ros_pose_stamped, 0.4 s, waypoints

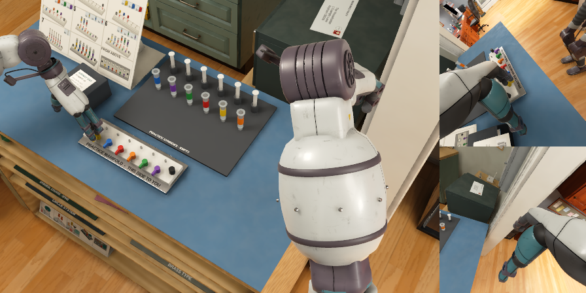R 786 -158 494, 1 0 -100, 100 0 1, 119, tips 21 -14 152, 30 130 154, 6 130 155. L 518 509 76, -2 17 -99, -28 95 17, 119, tips 21 13 152, 34 -130 154, 9 -126 154. Base. Camera 285 -440 1189, 36 44 -82, 76 -65 -2
right_pose: {position: {x: 0.7864, y: -0.1576, z: 0.4942}, orientation: {x: 0.707, y: 0.707, z: 0.002, w: 0.002}}
right_gripper: {position: 0.1190}
right_thumb: {thumb_x: 0.0213, thumb_y: -0.0136, thumb_z: 0.1519}
right_index: {index_x: 0.0300, index_y: 0.1296, index_z: 0.1536}
right_middle: {middle_x: 0.0057, middle_y: 0.1303, middle_z: 0.1545}
left_pose: {position: {x: 0.5176, y: 0.5091, z: 0.0758}, orientation: {x: -0.141, y: 0.986, z: 0.086, w: 0.003}}
left_gripper: {position: 0.1190}
left_thumb: {thumb_x: 0.0210, thumb_y: 0.0135, thumb_z: 0.1518}
left_index: {index_x: 0.0337, index_y: -0.1298, index_z: 0.1537}
left_middle: {middle_x: 0.0094, middle_y: -0.1259, middle_z: 0.1543}
base: {forward: 0.0000, left: 0.0000, turn_left: 0.000}

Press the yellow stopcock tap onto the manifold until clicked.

right_pose: {position: {x: 0.7919, y: -0.1549, z: 0.4920}, orientation: {x: 0.707, y: 0.707, z: 0.000, w: 0.002}}
right_thumb: {thumb_x: 0.0212, thumb_y: -0.0135, thumb_z: 0.1519}
right_middle: {middle_x: 0.0057, middle_y: 0.1302, middle_z: 0.1545}
left_pose: {position: {x: 0.5164, y: 0.5150, z: 0.0722}, orientation: {x: -0.140, y: 0.980, z: 0.138, w: -0.021}}
left_thumb: {thumb_x: 0.0210, thumb_y: 0.0139, thumb_z: 0.1526}
left_index: {index_x: 0.0337, index_y: -0.1301, index_z: 0.1539}
left_middle: {middle_x: 0.0052, middle_y: -0.1475, middle_z: 0.1532}
